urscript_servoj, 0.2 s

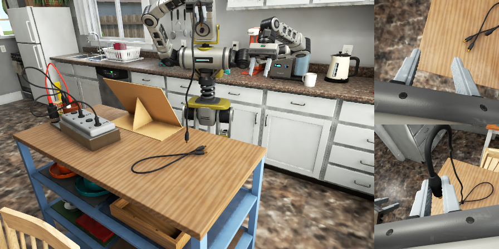R joints 142 7 -87 77 -88 75 57, 462 82 1459, 79 29 -54, 34 -94 -1, 17. L joints 136 72 -106 110 -82 80 24, 460 317 1245, 54 -13 -83, -24 -97 0, 50. Torso joints 480. Base. Camera 1483 342 1471, -87 -28 -41, -30 95 -3
servoj([2.4750, 0.1303, -1.5226, 1.3378, -1.5380, 1.3154, 1.0030]) # right
rq_move(216) # right
servoj([2.3662, 1.2612, -1.8511, 1.9126, -1.4269, 1.4005, 0.4199]) # left
rq_move(140) # left
set_torso([0.480])
set_base([0.000, 0.000, 0.0000])

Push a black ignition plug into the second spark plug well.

servoj([2.4755, 0.1307, -1.5228, 1.3391, -1.5395, 1.3148, 1.0038]) # right
rq_move(255) # right
